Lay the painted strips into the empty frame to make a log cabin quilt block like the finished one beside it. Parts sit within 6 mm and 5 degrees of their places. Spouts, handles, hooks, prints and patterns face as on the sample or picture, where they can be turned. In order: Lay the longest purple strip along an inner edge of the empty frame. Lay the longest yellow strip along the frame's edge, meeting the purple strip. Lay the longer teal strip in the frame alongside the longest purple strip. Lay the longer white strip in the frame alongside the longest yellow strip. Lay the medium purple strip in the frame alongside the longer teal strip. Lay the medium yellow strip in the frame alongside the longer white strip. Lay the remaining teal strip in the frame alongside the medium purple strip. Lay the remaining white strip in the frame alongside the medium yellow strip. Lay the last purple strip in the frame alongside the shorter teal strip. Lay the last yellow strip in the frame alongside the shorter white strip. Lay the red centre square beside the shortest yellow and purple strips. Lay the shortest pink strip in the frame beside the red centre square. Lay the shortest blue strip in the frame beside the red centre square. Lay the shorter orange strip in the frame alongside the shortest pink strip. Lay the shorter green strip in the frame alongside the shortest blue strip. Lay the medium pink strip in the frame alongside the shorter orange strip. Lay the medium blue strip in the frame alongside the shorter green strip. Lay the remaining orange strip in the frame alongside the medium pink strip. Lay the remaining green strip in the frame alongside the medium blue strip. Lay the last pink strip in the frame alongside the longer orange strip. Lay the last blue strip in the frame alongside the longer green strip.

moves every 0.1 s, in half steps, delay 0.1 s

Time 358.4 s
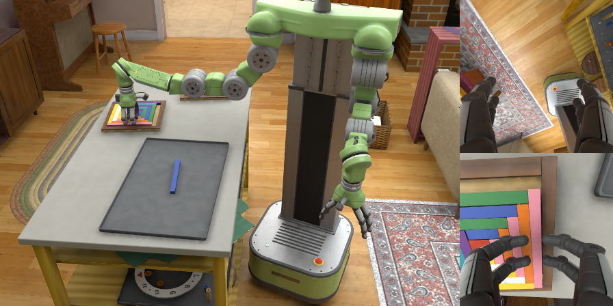C534 R390751681500600500500500400021t518481630i518518630m482518631r482482631e465699668 L591753518500600500420501560126t518574647i518426647m482426647r482574647e613712588

R527452459500480500500m500502500
R541458435500468500500t500500501
R554468411500458500500
R562476392500450498500
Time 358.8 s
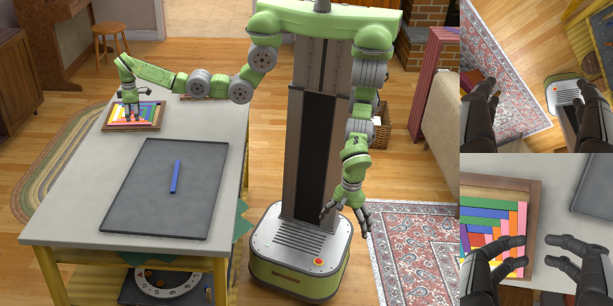C534 R396742671499600500517500402025t518479630i518520630m482520631r482480631e469698664 L591753518500600500420501560126t518574647i518426647m482426647r482574647e613712588

R565488384500446498500
R565496384500446498500e555498451 Le500502500
R565500384500444498500
R563498384498444498500
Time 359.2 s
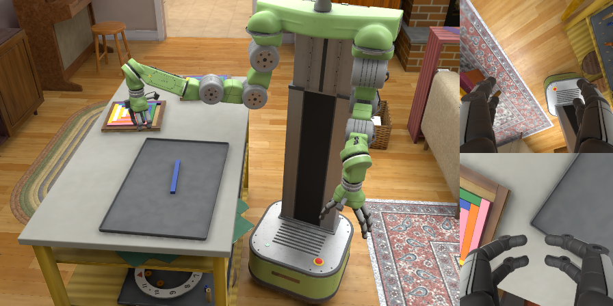C534 R408739647499600501552501415025t518480631i518520630m482520631r482480631e481699653 L591753518500600500420501560126t518574647i518426647m482426647r482574647e613712588

R565500384498446498500
R565500384500446498500
R567500383500444498500
R567500385500444498500
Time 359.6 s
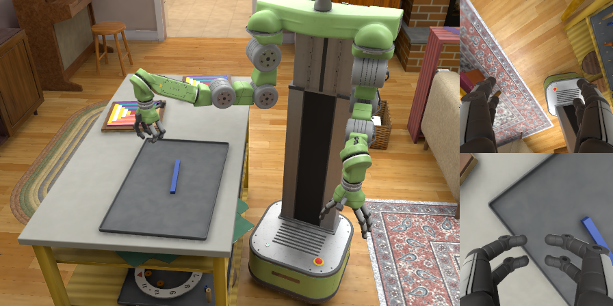C534 R421740623499600501581501442025t518480631i518520630m482520631r482480631e491699645 L591753518500600500420501560126t518574647i518426647m482426647r482574647e613712588

R571500389498446498500e530510464
R574500395498448498500e528514466
R573498405498450498500e528512468
R571496419500456500500e525510475 Le500498498
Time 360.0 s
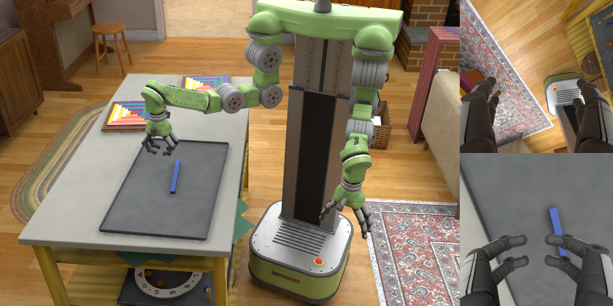C534 R436740600500600500597500477025t518480631i518520630m482520631r482480631e499701637 L591753518500600500420501560126t518574647i518426647m482426647r482574647e613713588

R560498445500466500500
R544498467498478498500
R525500487498488498500
hold
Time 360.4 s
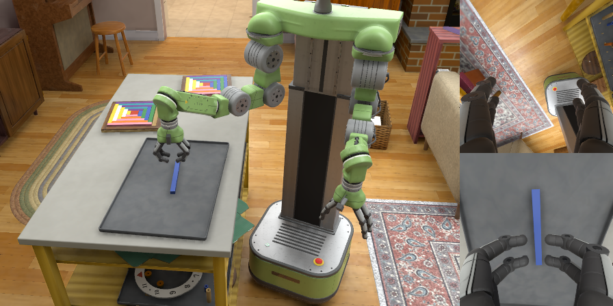C534 R447740589500600500600500498025t518480631i518520630m482520631r482480631e504702634 L592753517500600500420500560126t518574647i518426647m482426647r482574647e613712588

hold
hold
hold
hold
